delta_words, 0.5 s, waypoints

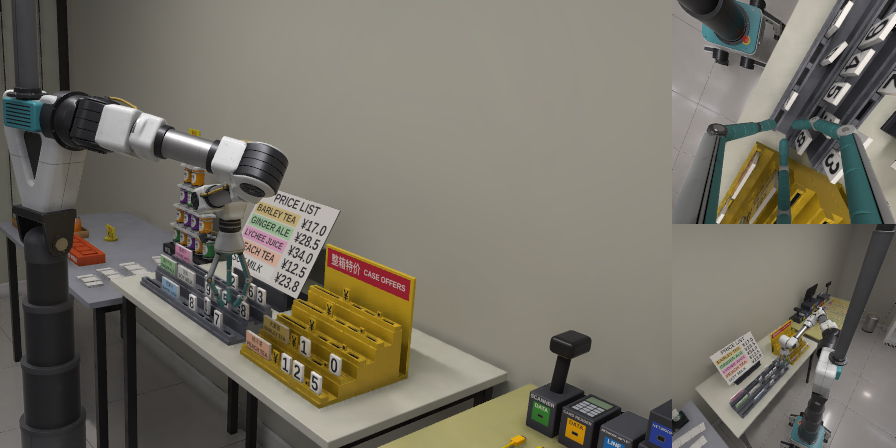R -255 666 1754, 0 100 0, 78 0 63, 27, tips 0 -20 199, 17 11 199, -17 10 199. Base. Camera 774, 1 24 97, 100 -6 0

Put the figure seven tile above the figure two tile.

R left 29 down 24 away 28 tipaway 0 open 1t500499500i500500500m501500500 B500500500
